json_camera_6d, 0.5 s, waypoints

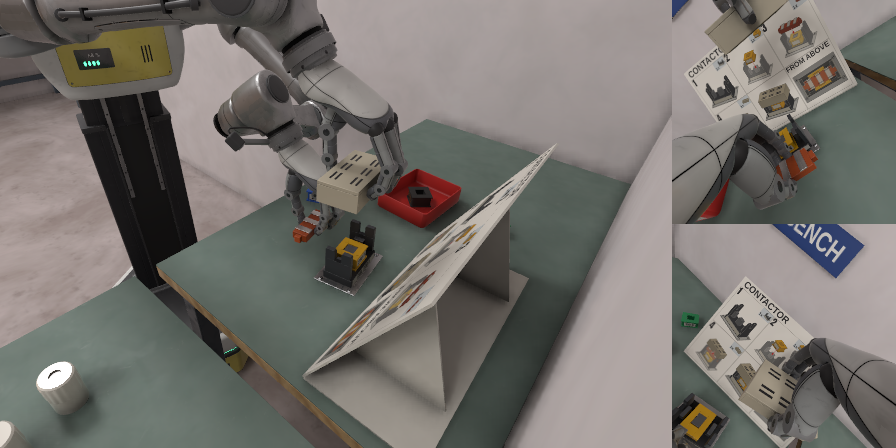R 30 -65 528, -4 80 60, 88 31 -35, 51, tips 13 15 134, 25 83 136, 7 83 135, -11 84 131. L -45 -3 735, -4 81 59, -88 -31 37, 24, tips 15 -30 134, 25 -70 136, 7 -70 135, -11 -44 64. Camera 515, 4 -80 -60
{"right": {"position": [0.030, -0.065, 0.528], "rotation": [0.466, -0.517, 0.718, 0.884, 0.307, -0.352], "gripper": 0.051, "thumb": [0.013, 0.015, 0.134], "index": [0.025, 0.083, 0.136], "middle": [0.007, 0.083, 0.135], "ring": [-0.011, 0.084, 0.131]}, "left": {"position": [-0.045, -0.003, 0.735], "rotation": [-0.480, 0.497, -0.723, -0.876, -0.313, 0.366], "gripper": 0.024, "thumb": [0.015, -0.030, 0.134], "index": [0.025, -0.070, 0.136], "middle": [0.007, -0.070, 0.135], "ring": [-0.011, -0.044, 0.064]}}

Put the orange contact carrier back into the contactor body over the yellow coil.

{"right": {"position": [0.030, -0.065, 0.528], "rotation": [0.466, -0.517, 0.718, 0.884, 0.307, -0.352], "gripper": 0.036, "thumb": [0.015, 0.054, 0.124], "index": [0.023, 0.064, 0.132], "middle": [0.006, 0.068, 0.130], "ring": [-0.012, 0.079, 0.130]}, "left": {"position": [0.027, -0.006, 0.684], "rotation": [-0.481, 0.454, -0.750, -0.874, -0.311, 0.372], "gripper": 0.010, "thumb": [0.017, -0.056, 0.125], "index": [0.024, -0.056, 0.131], "middle": [0.006, -0.059, 0.130], "ring": [-0.011, -0.045, 0.061]}}
